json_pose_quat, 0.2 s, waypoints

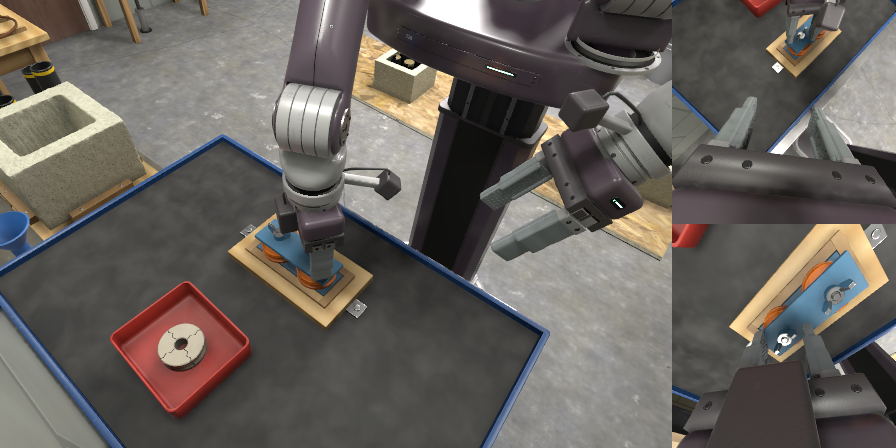R 517 15 65, -1 -1 -100, -57 -82 1, 46. L 413 203 185, 36 -50 -79, -82 -57 -1, 66. Base. Camera 773 251 532, -51 -41 -75, -64 77 2
{"right": {"position": [0.517, 0.015, 0.065], "rotation": [0.004, 0.955, -0.298, -0.003], "gripper": 0.046}, "left": {"position": [0.413, 0.203, 0.185], "rotation": [0.148, 0.838, -0.437, 0.292], "gripper": 0.066}, "base": [0.000, 0.000, 0.000]}

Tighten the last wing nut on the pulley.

{"right": {"rotation": [0.000, 0.999, -0.053, -0.004]}}
